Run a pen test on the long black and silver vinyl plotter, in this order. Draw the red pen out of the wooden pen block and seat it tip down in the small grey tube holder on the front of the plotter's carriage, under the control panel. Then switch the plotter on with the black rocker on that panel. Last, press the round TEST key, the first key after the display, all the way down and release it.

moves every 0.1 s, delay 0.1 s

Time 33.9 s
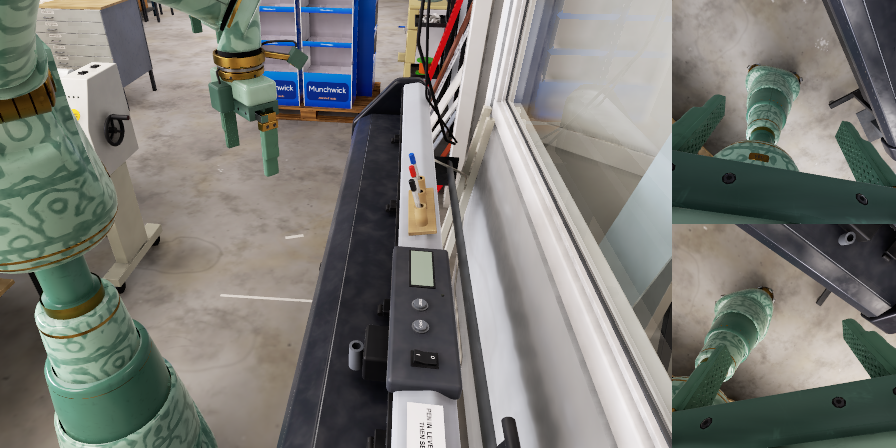C535 R470582413501600500560500420110e439503352 L437559504500600500561500421110e375510541

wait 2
R504499499501501499500
R511499498503502498500e501510492
R518499496504503496500e502517487
R525500494505504495500e503523485
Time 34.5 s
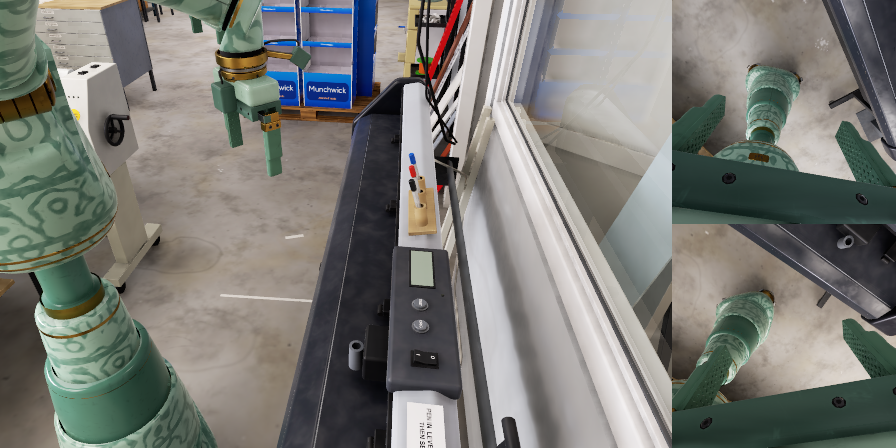C535 R473582413503600503559501419110e439507349 L437559504500600500561500421110e375510541

R531500493506505494500e504529483
R535503492507506493500e505536483
R539506491507508493500e507543484 L499499500
R542511492507508493500e510549488
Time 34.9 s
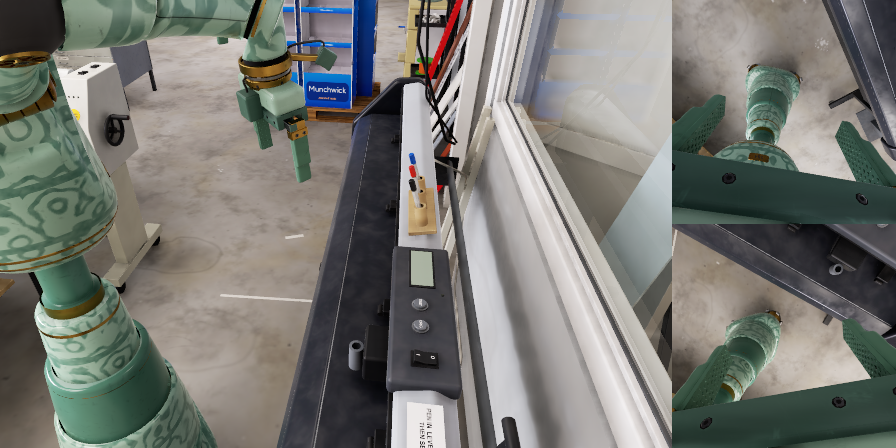C535 R487582410512599512552504415110e442522342 L437559504500600500561500421110e375510541

R543515494507508493500e513553494
R543521499506508494500e516557501
R542525506505508495500e519559509
R540529514504507496500e521556519
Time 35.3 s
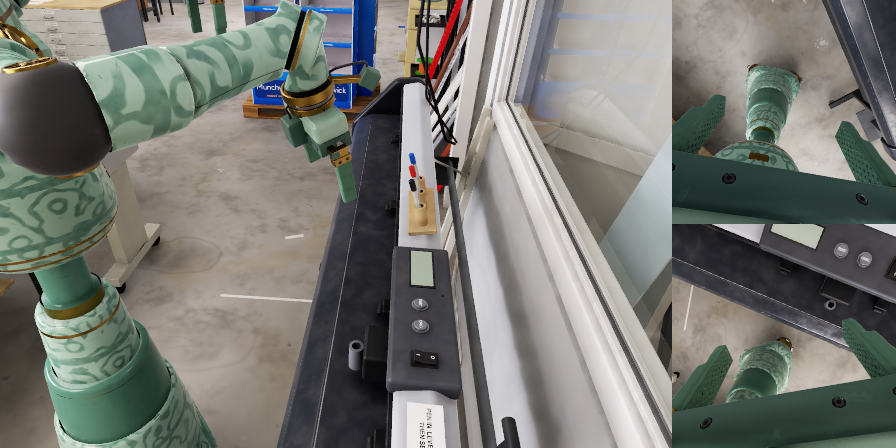C535 R506590408522595520542509410110e448546343 L437559504500600500561500421110e375510541

R537529524502506496500e523551529
R534527535500504496500e525548540
R530524544499502496500e525541548
R525519552497500495500
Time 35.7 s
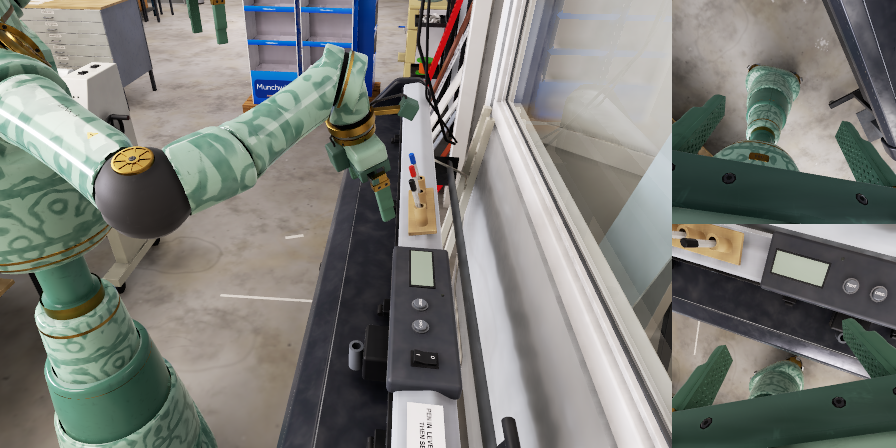C535 R522602419527594521535511407110e459567359 L437558504500600500561501421110e375510541

R520512557495499494500
R515504559494498493500
R511497559494498492500
R508491557494497492500
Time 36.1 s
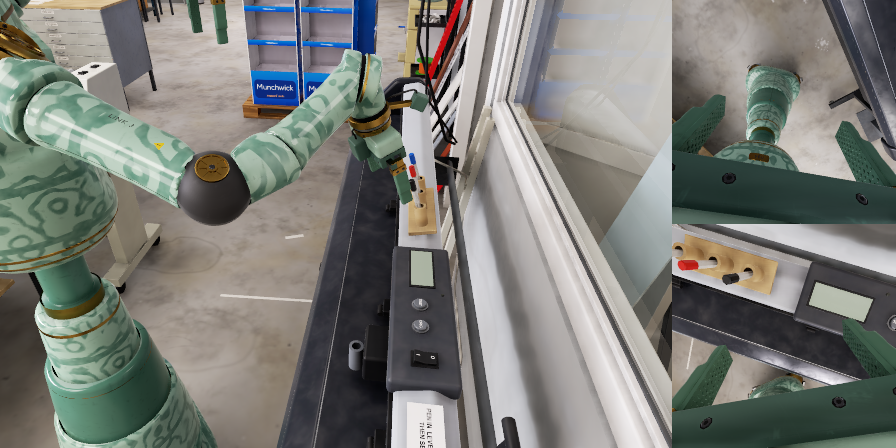C535 R530606442533593515538502407110e467574384 L438559504500600500561501421110e375510541

R505486553494497492500
R502483546494497491500
R500482539494498492500
R499484531496498493500
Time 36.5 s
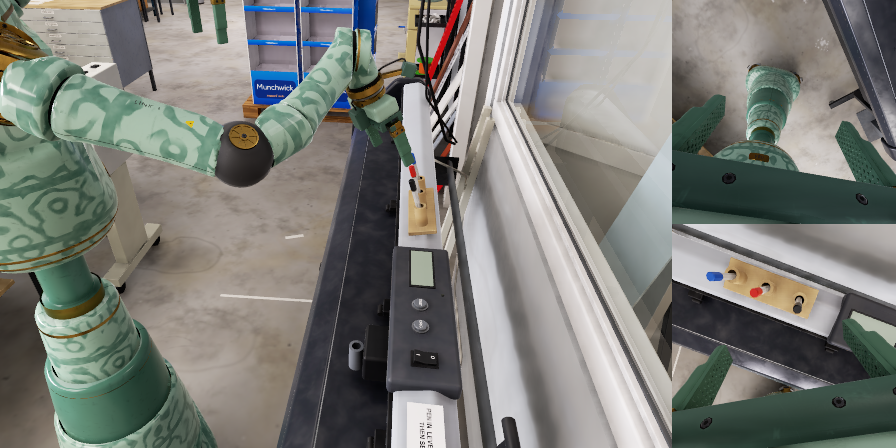C535 R532601464543590508541489409110e470572405 L437559504500600500561500421110e375510541

R498487522497498495500
R498491513498499497500
R499496505499500498500
R500499501
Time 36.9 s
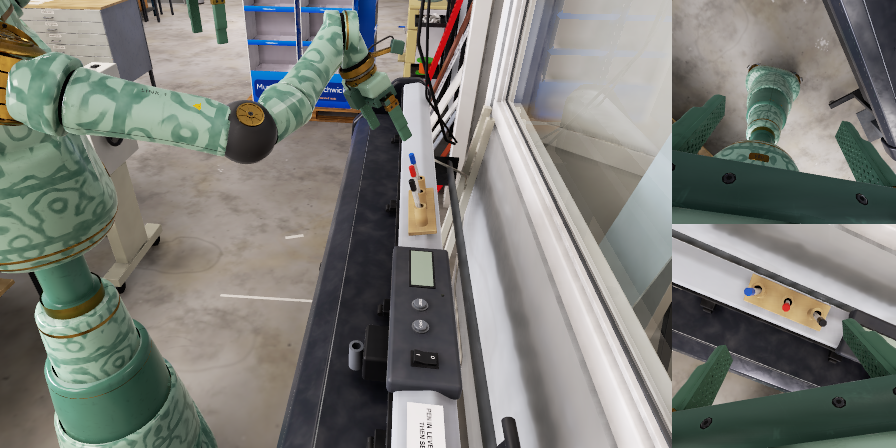C535 R532596472548588505541482411110e469570411 L437559504500600500561500421110e375510541

hold
hold
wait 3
R499499499
hold
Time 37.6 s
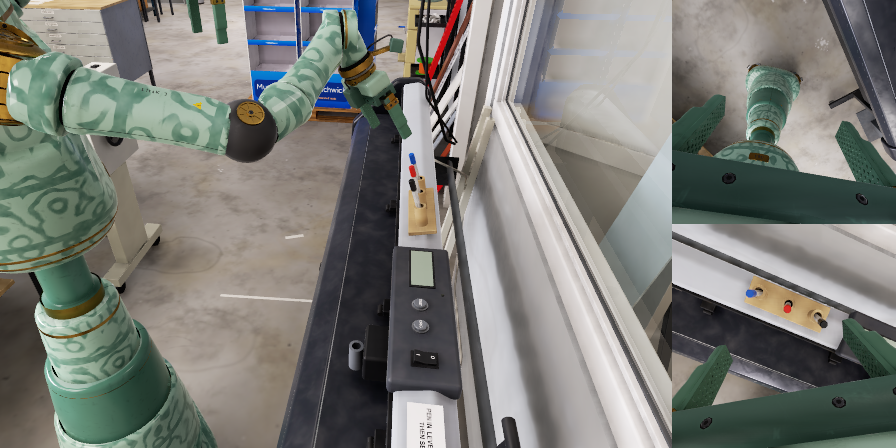C535 R532596472549587505541482411110e470570411 L437559504500600500561500421110e375510541

hold
R505510500500500500460
R511521500500500500460
R517532500500500500460
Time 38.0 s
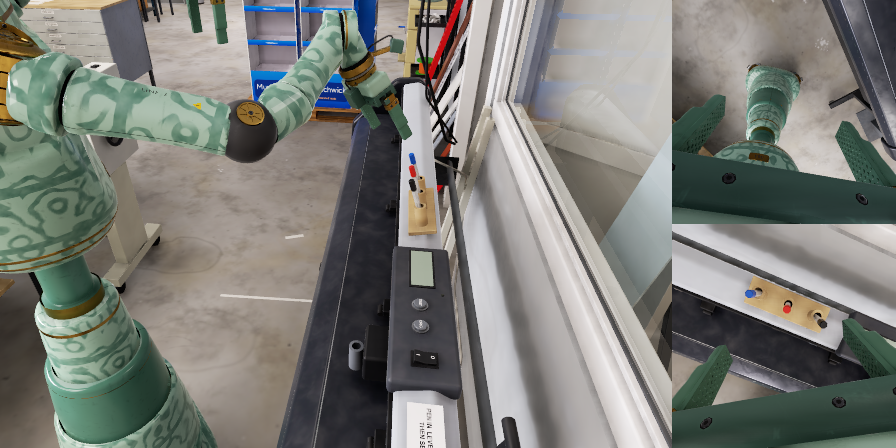C535 R533599472548587505541482411087e469571412 L437559504500600500561500421110e375510541

R521538500500500500463
R521536501500499499500
R518530501
R513524501
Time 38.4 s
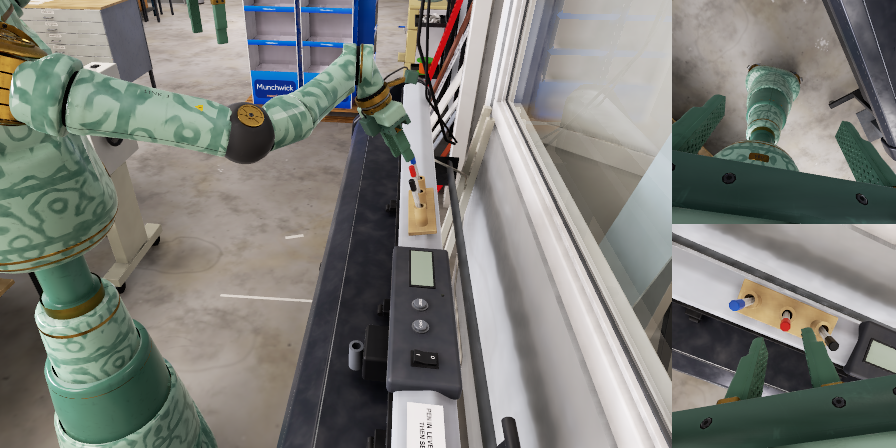C535 R542615472548588505542482411035e467573417 L438559504500600500561500421110e375510541

R510518501500500499500
R506510500
hold
hold
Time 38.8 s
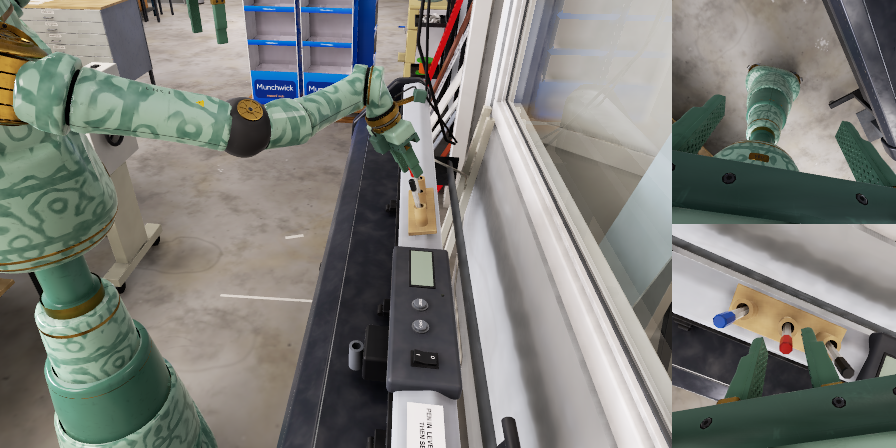C535 R546621473549587505542482411035e466573421 L437559504500600500561500421110e375510541

R500499499500500500473
hold
hold
R499500501
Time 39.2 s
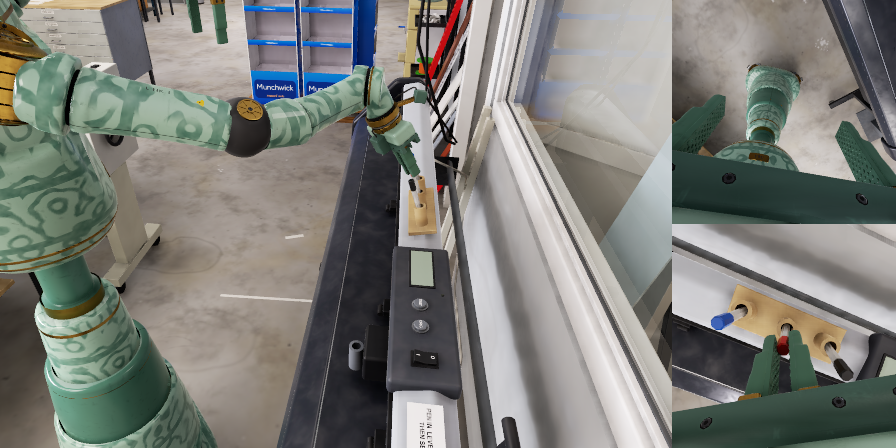C535 R546621473549587505542482411011e466573421 L437559504500600500561500421110e375510541

hold
R499500500500500500496
R499500500500500500504
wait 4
R498495500
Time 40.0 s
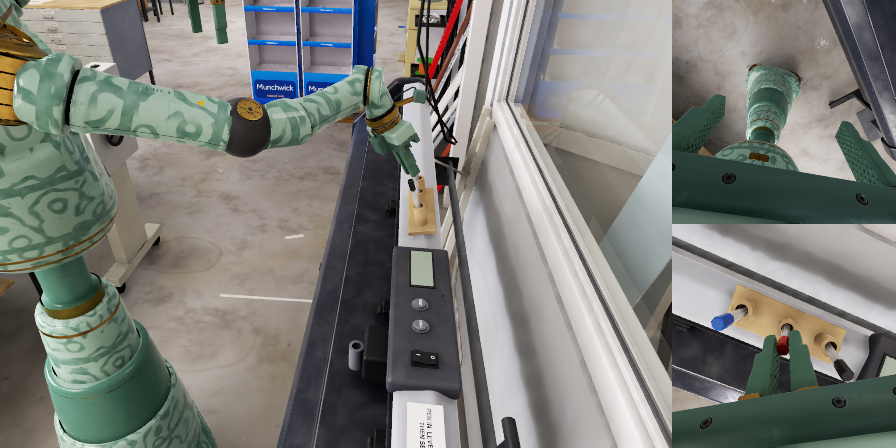C535 R546621473549587504541481411011e466573421 L437559504500600500561500421110e375510541

R497489500
R495481501
R493475501
R492470501
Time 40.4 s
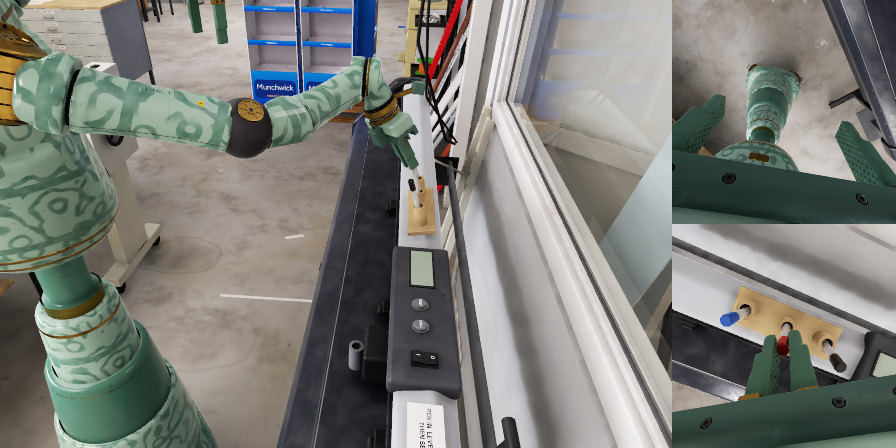C535 R544614473549587505542481411011e467572419 L437559504500600500561500421110e375510541

R489469499
R478476489e505501474
R469485476e503509458
R470495459500501502500
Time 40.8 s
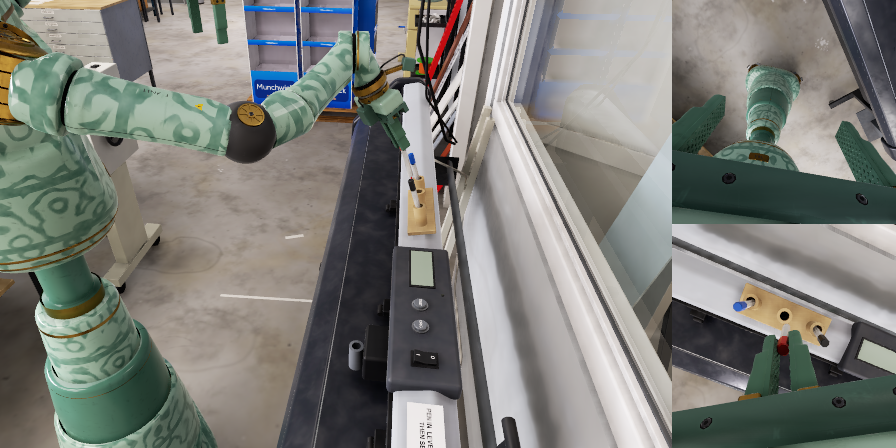C535 R535604469550587505542481411011e469573407 L437559505500600500561500421110e375510541

R475503449501502504500
R475515449502505508500
R472525453502508511500
R473527453502509512500
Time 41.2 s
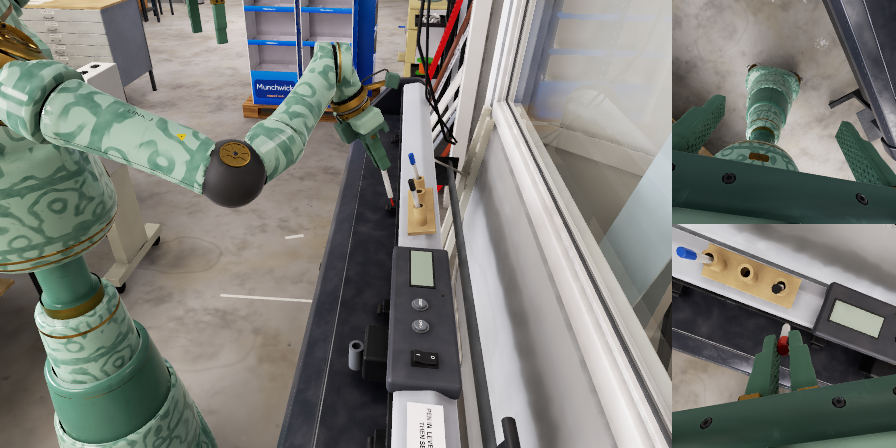C535 R524609448542591504537487408011e466577385 L437559504500600500561500421110e375510541

R477524449503508511500
R484518444503506509500
R489514441502505507500
R492512441501504506500
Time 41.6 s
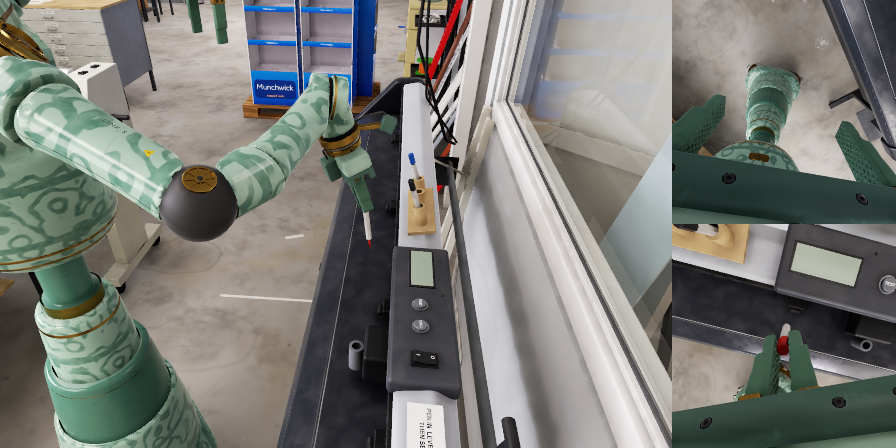C535 R516617425531595504529495405011e459573363 L437559504500600500561500421110e375510541

R493511441501504506500
R493510441501504506500
R493511442501504505500
R494517446501503504500
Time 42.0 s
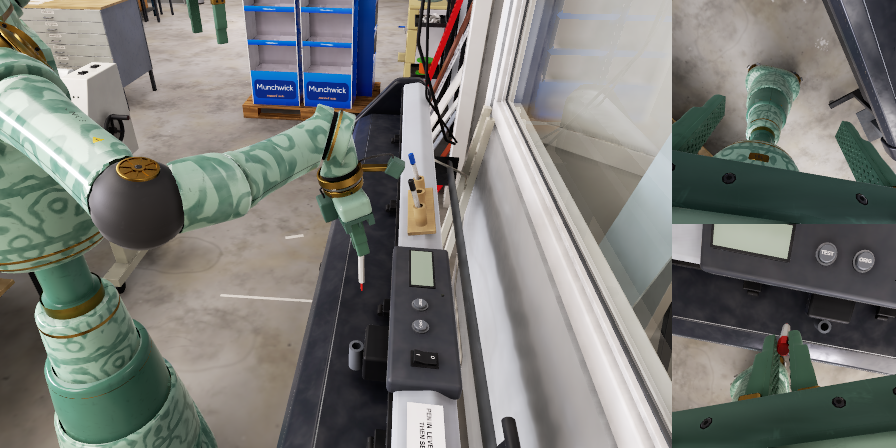C535 R514622400524597504524498403011e451559347 L437559504500600500561500421110e375510541

R495522455501503504500
R496523473
R498521490500501501500
R499513498
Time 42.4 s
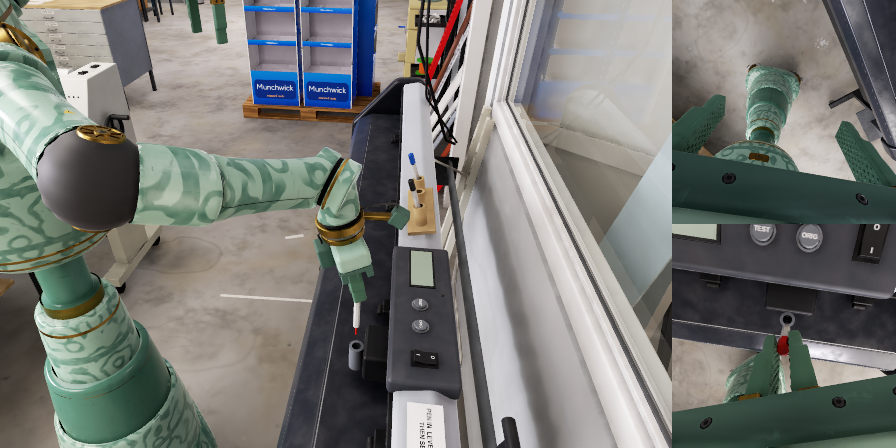C535 R512632388520598505522500402011e449553343 L437559504500600500561500421110e375510541

R499504500
hold
hold
R501506501
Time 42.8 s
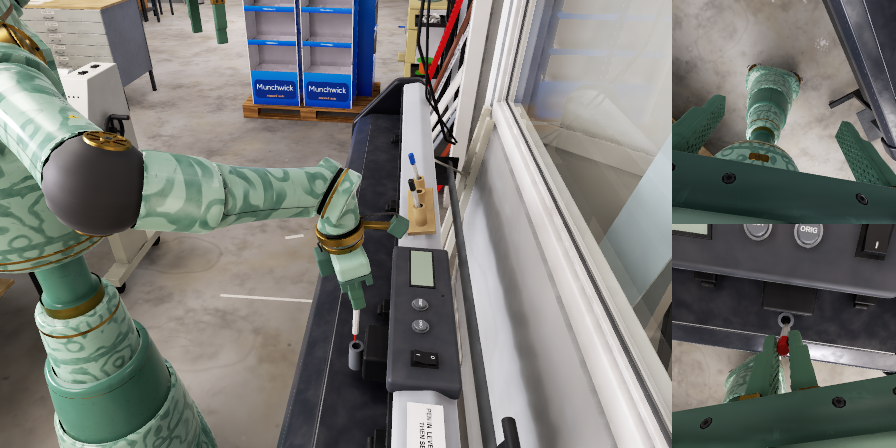C535 R512633388520598505522500402011e449553343 L437559504500600500561500421110e375510541

R502513502
R502517502 L500500500
R500517501
R499517500
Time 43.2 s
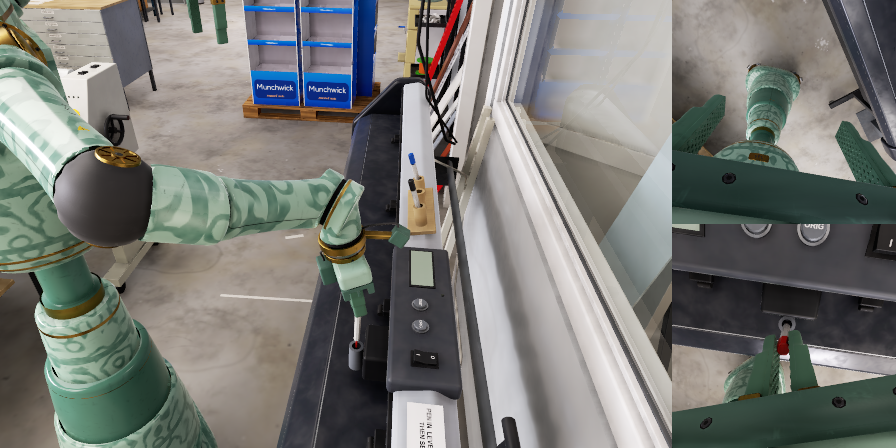C535 R513640388520598505522500402011e449559345 L438559504500600500561500421110e375510541

R499518500
R499520500
R499522501
R500521501
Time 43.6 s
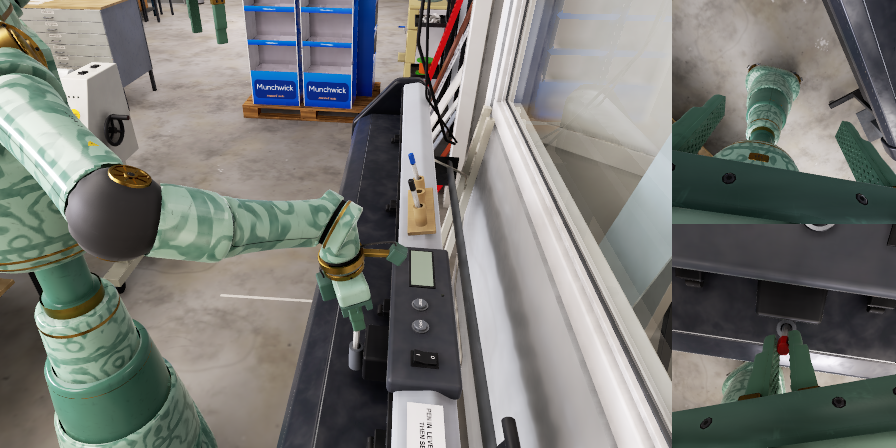C535 R513649388520598505521500402011e449565347 L437559504500600500561500421110e375510541

R499518500
R499510500
hold
hold
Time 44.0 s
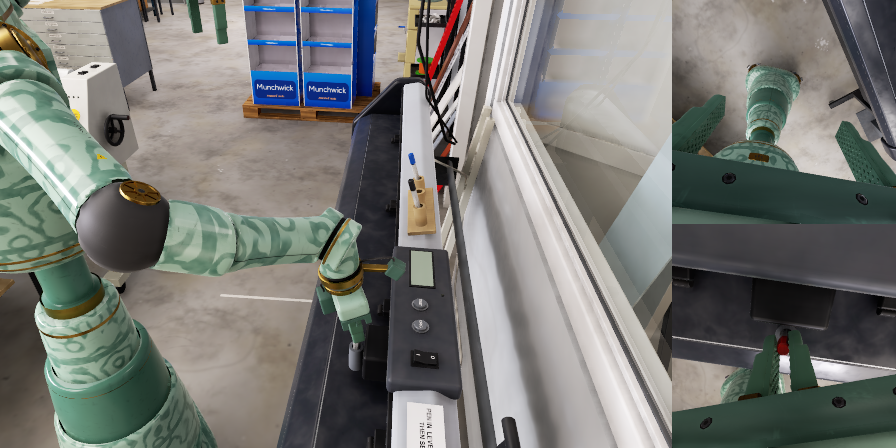C535 R513654388520598505521500402011e449569348 L437559504500600500561500421110e375510541

R500499500500500500515
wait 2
R499500500
R499498500
R499488500
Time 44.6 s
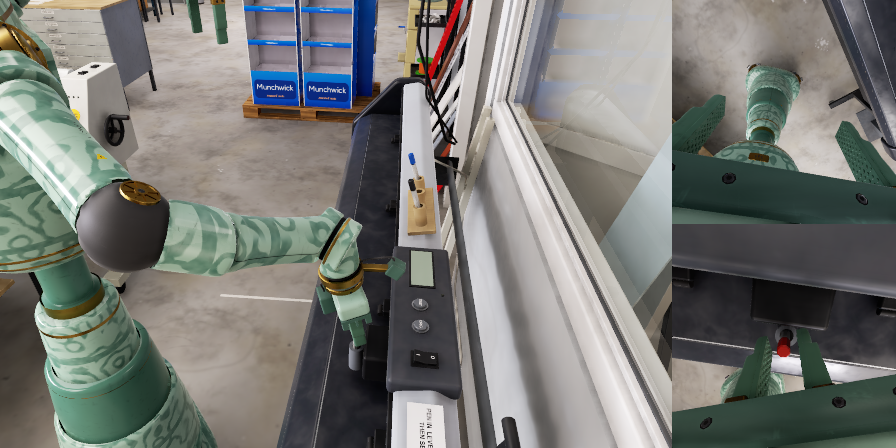C535 R513654388520598505521500402026e449568348 L437559504500600500561500421110e375510541

R500475499500500500495
R501462499
R502454499500500500491
R509454492
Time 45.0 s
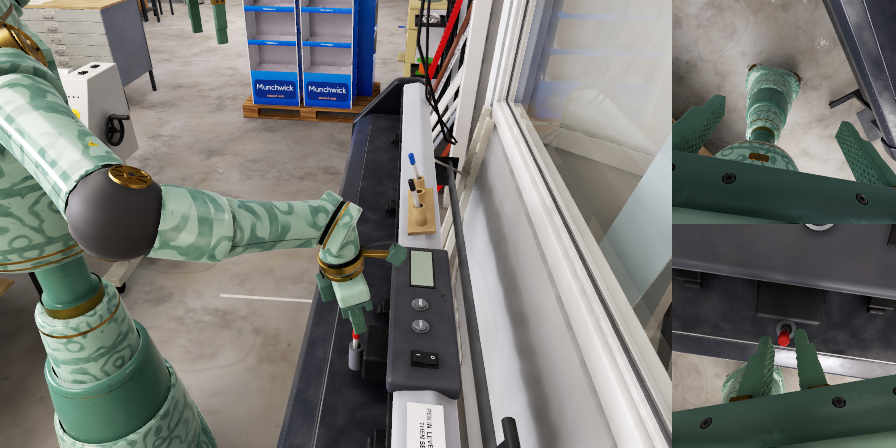C535 R513641388520598505521500402012e449558344 L437559504500600500561500421110e375510541

R518461484500500500497
R529478475
R537494468
R540501465
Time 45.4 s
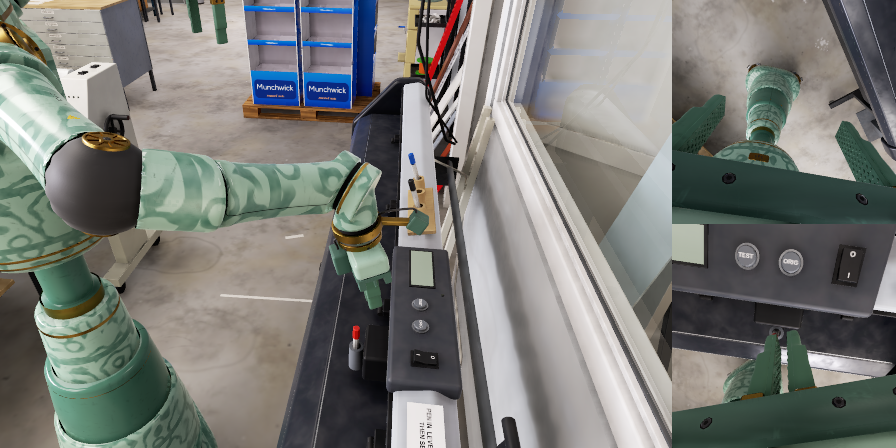C535 R522628380520598505522500402008e450558345 L437559504500600500561500421110e375510541

R538502466499500500492
R529502474
R520502483
R510501491499500499500
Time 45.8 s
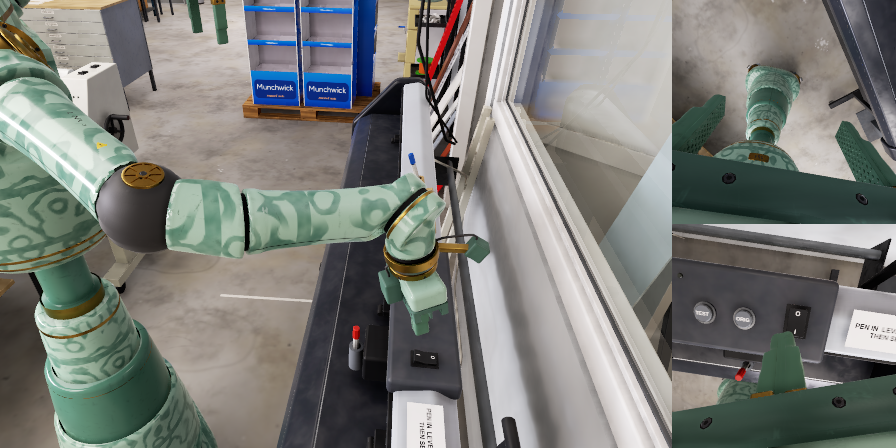C535 R537629367520598505522501402000e455567354 L438559504500600500561500421110e375510541

hold
hold
hold
R501509498
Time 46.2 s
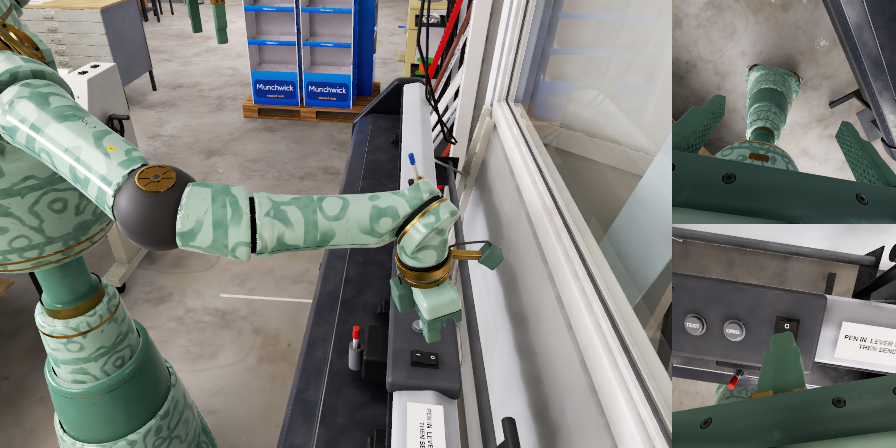C535 R538629365520598504522500402000e456567355 L437559504500600500561500421110e375510541

R501518498
R499518499
R497513499
R495509499
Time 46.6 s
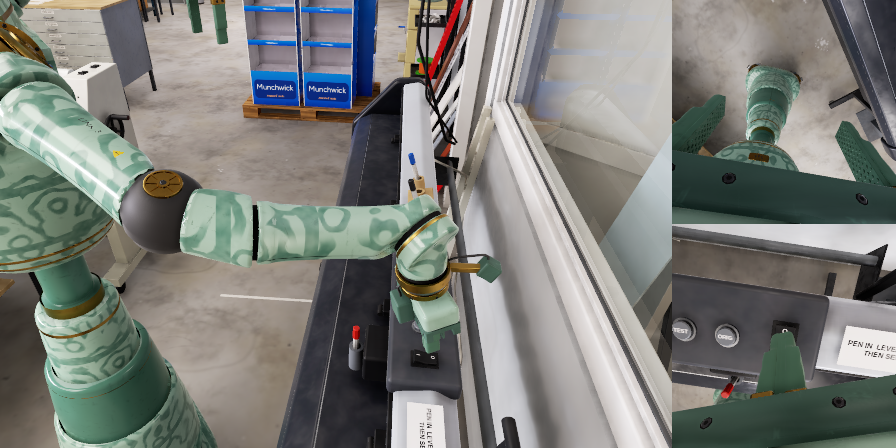C535 R539636365520598504522500402000e456570357 L438559504500600500561500421110e375510541

R494506500
R496504500
hold
hold
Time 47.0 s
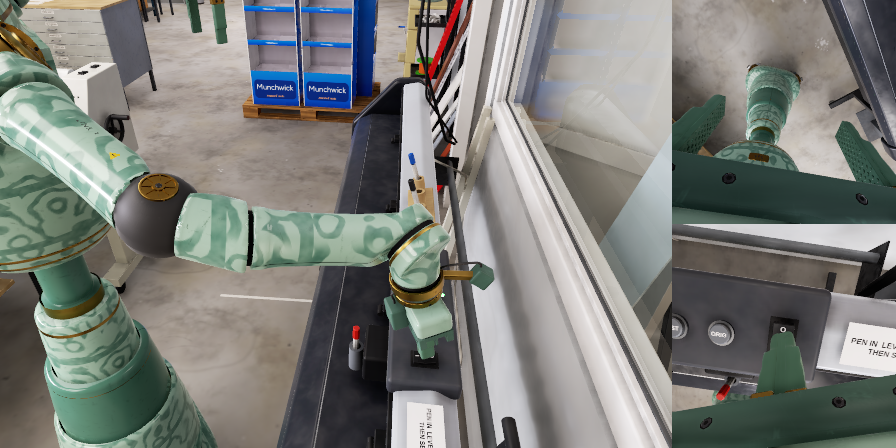C535 R537637365521598504521500402000e455570355 L437559504500600500561500421110e375510541

R499492502
R500482507
R504481524
R506489542
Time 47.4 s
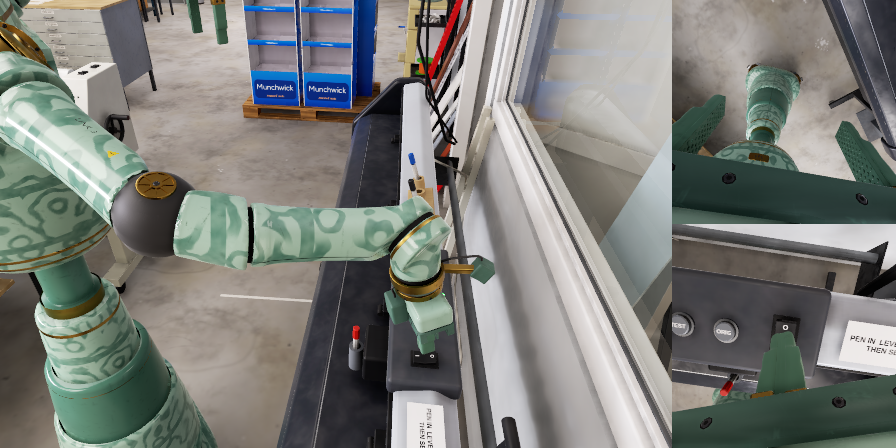C535 R537633367521598504521499402000e456569355 L438559504500600500561501421110e376510541

R507495551
R507499552
R506506544
R504512533
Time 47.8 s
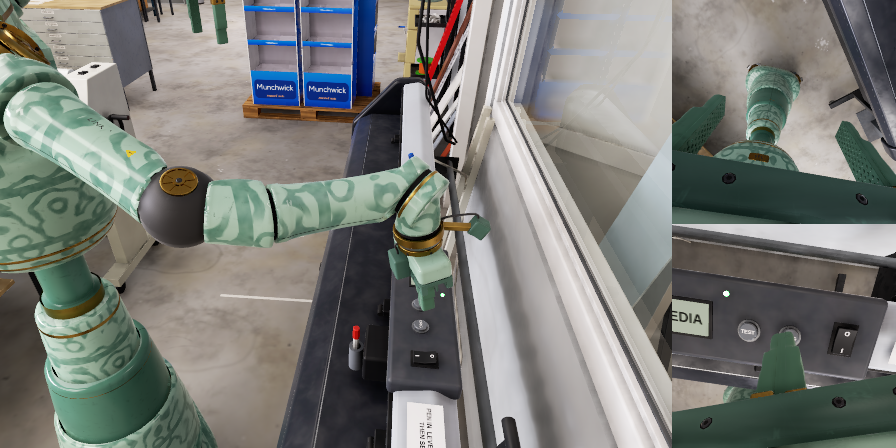C535 R540632388520598504521500402000e461573366 L438559504500600500561500421110e375510541

R502516518
R500518506
R499515500
R499511499
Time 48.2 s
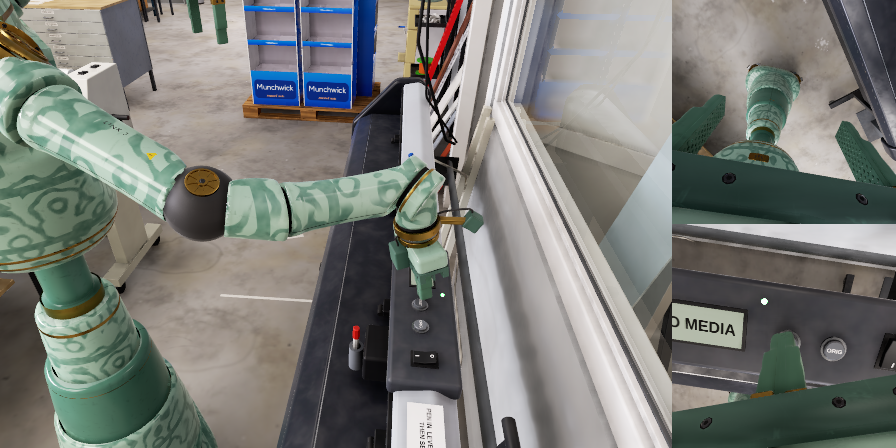C535 R541639394520598504521500402000e462577371 L437559504500600500561500421110e375510541

hold
hold
R500502500500499500500
hold
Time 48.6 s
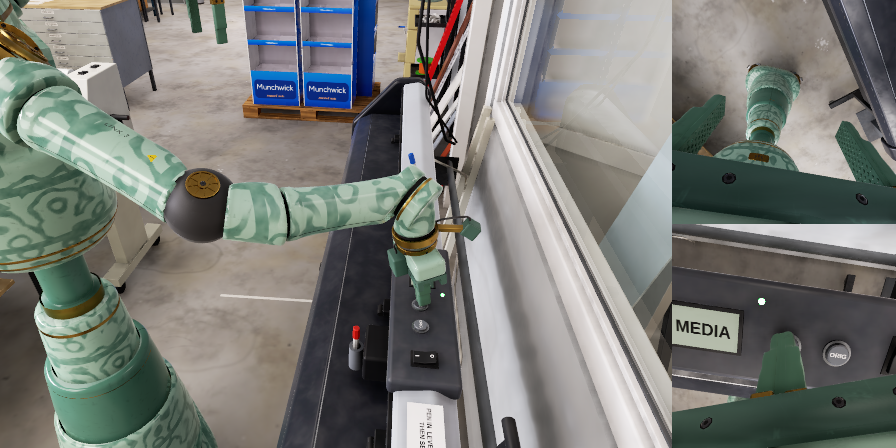C535 R541640394520598504522500402000e461577371 L437559504500600500561500421110e375510541

hold
R500492500
R499482500500500500520
R495470500
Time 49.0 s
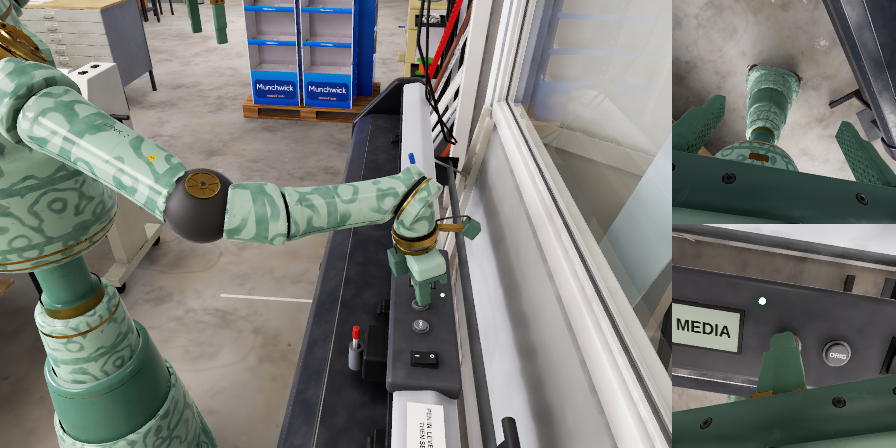C535 R541638394520598504522500402000e461576370 L438559504500600500561500421110e375510541

R490462500500500500540
R483460501500501500540e495479475
R479463502501500500531
R481472502501500501500
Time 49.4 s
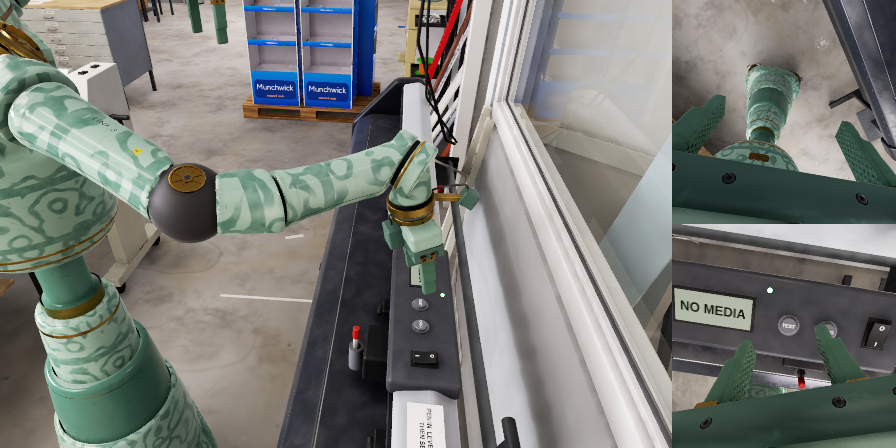C535 R536623395521598504522499402074e459568360 L437559504500600500561500421110e375510541

R487481501500500501500
R493491501
hold
R499499500
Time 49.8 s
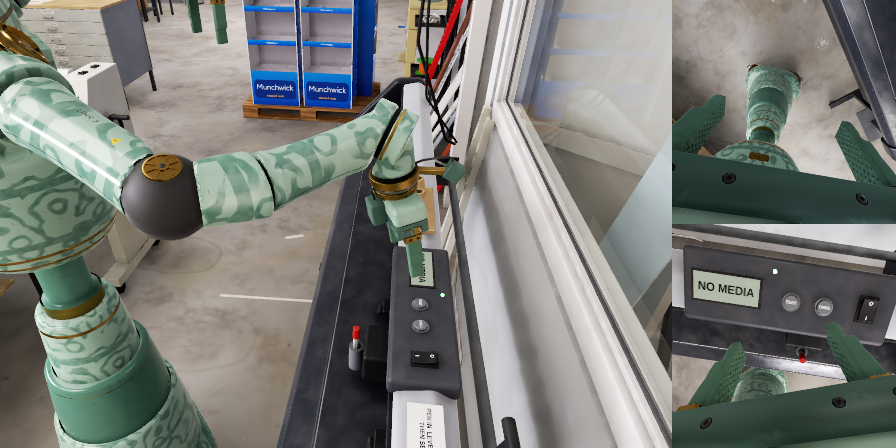C535 R531616396521598504522500402080e458565357 L437559504500600500561500421110e375510541

hold
hold
hold
hold
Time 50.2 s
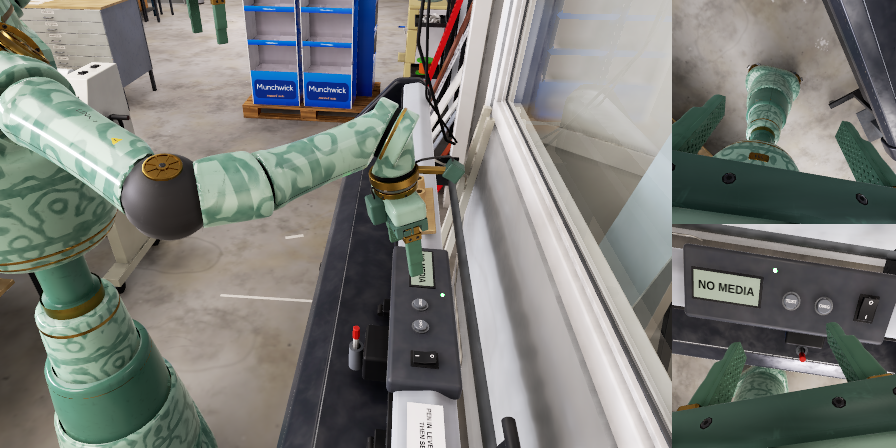C535 R531616396521598504522500402080e458565357 L437559504500600500561500421110e375510541

hold
hold
hold
hold
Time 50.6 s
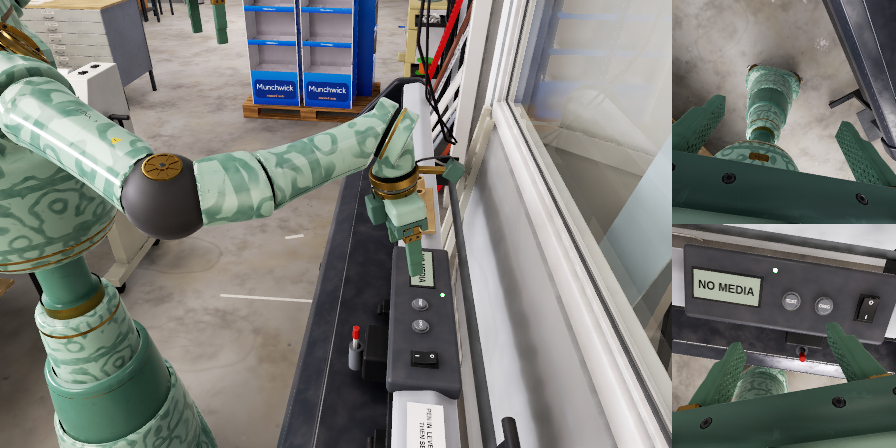C535 R531616396520598504522500402080e458565357 L437559504500600500561500421110e375510541

done
